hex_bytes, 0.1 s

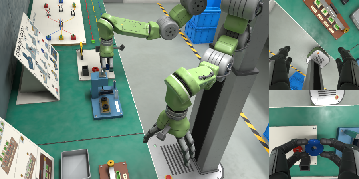R -91 819 1184, -1 100 0, 21 0 -98, 27, tips 18 -22 129, 18 22 129, -18 22 129, -18 -22 129. L 155 684 568, 0 100 0, -82 0 57, 126, tips 18 74 147, 18 -74 147, -18 -74 147, -18 74 147. Base. Camera 1681, 4 62 78, 100 -7 0

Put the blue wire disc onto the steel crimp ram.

7C18E2706800800800E65800800800800800800800800800800800800800800800800800800000800800800800800800800800800800800800800800800
